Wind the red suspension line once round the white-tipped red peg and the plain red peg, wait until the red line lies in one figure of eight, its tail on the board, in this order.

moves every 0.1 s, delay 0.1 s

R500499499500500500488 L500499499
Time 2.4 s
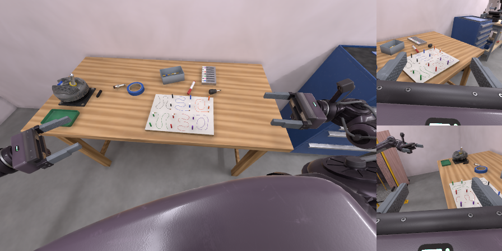C557 R562581322401507515516508598110e622523248 L413588303578507562562500422110e388587187

R494502501500501497500
R485505504500502493469
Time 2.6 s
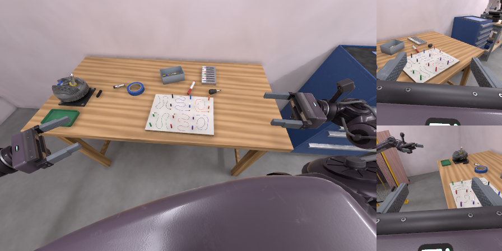C557 R562582322401508515516508598110e622523248 L413588303578507562562499422110e388587187

R474512508499502490500
R467519511498503486460
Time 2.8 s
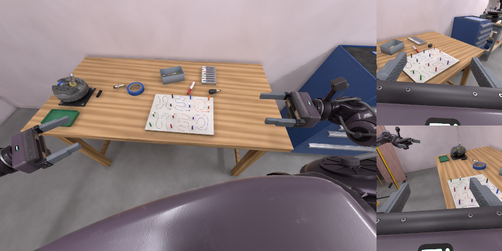C557 R557583323402514517518507598096e620519249 L413588303578507562562500422110e388587188

R464526511498504484472
R464530511498504484469
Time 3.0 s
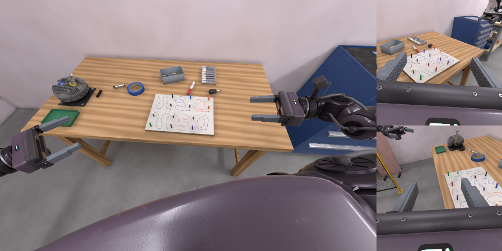C557 R550588326405525519521506598067e619515253 L413588303578507562562499422110e388587187

R466532510498504485500
R468533510498504485480
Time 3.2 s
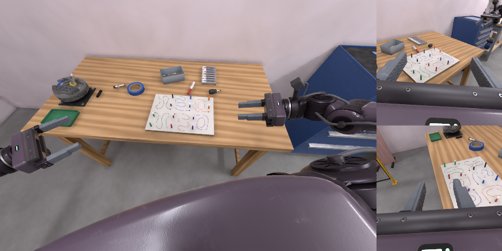C557 R542595329409536521524505597043e618513257 L413588303578507562562499422110e388587187

R470534510498503485500
R470535510497503486484
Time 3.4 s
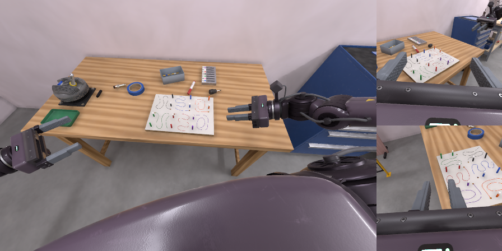C557 R534603331414546522527504596027e618515263 L413588303578507562562500422110e388587187

R470536510497503486500
R472536510497503486500
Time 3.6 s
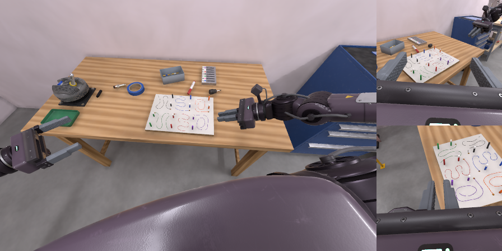C557 R527611333420555523529503596013e620521269 L413588303578507562562499422110e388587187

R474534509497503487500
R478530509497504488500
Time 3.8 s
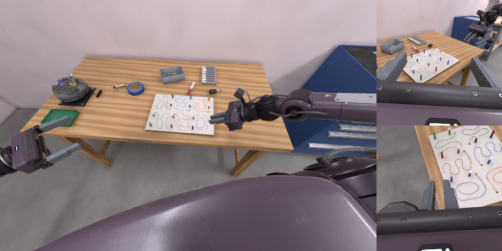C557 R521619336426563523531502595013e622533274 L413588303578507562562499422110e388587187

R480530508497504488500e489588515
R477532508497503487500e474583522
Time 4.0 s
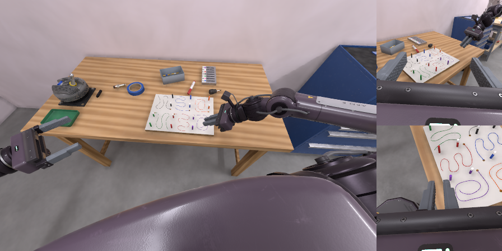C557 R516626338433570524535502594013e622552278 L413588303578507562562499422110e388587187

R473534507496502486500
R476529506496501487500
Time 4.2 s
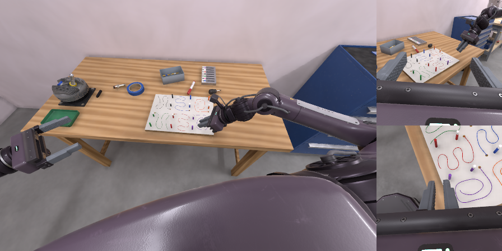C557 R511634340440577523537501593013e617570282 L413588303578507562562500422110e388587187

R483521504497501490500 L500500499
R492511500498501495500
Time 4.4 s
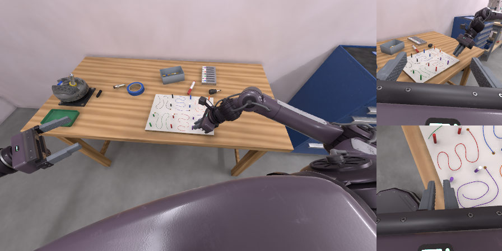C557 R506640342447582521537500593013e609582288 L413588303578507562562499422110e388587187

R499503498
hold
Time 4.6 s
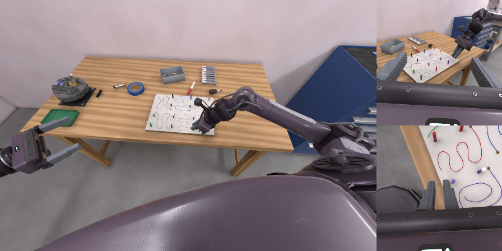C557 R505642342450584520538500593013e605585291 L413588303578507562562499422110e389587187

R501499499
hold
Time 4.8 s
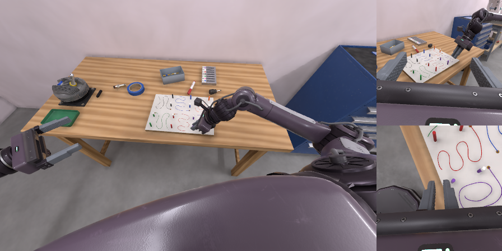C557 R505641342450584520538500593013e605585291 L413588303578507562562500422110e388587187

hold
R496502502499500498500
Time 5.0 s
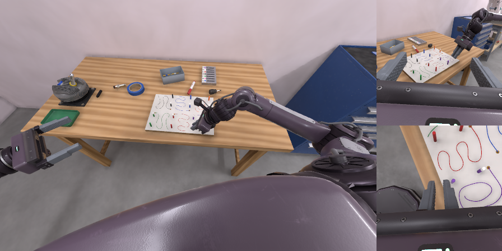C557 R505641342450584520538500593013e605585291 L413588303578507562562499422110e388587187

R488505505498500495500
R483508507496500491500
